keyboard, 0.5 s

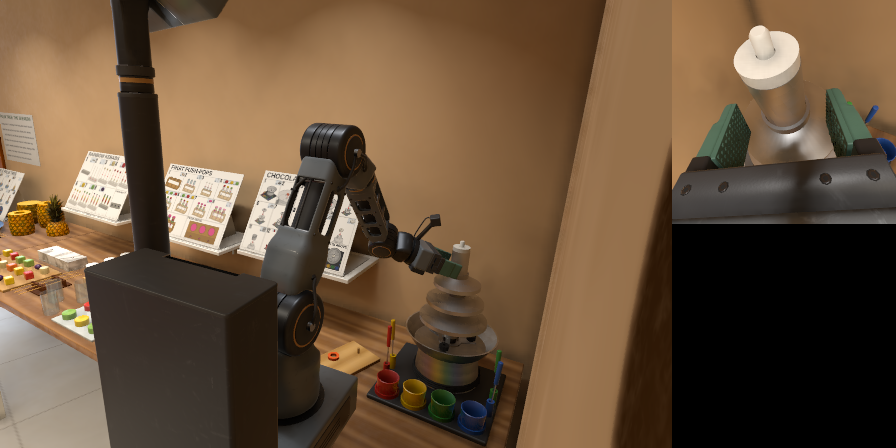R 307 385 977, 94 34 6, 6 1 -100, 72. Base. Camera 727, 1 28 96, 100 -4 0

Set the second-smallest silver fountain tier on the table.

> d27 f10 w3
